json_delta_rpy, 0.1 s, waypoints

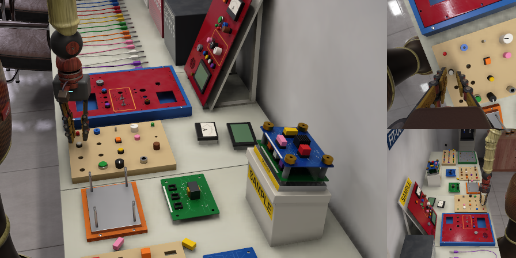R 385 29 884, 1 0 -100, 100 0 1, 25. Base. Camera 736 -1279 1744, -2 84 -54, 100 3 1

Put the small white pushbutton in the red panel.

{"arm": {"position": {"x": -0.2, "y": -0.2, "z": 0.0}, "rotation": {"roll": -0.1, "pitch": 0.0, "yaw": -0.1}}, "base": {"forward": 0.7, "left": 0.0, "turn_left": 0.0}}
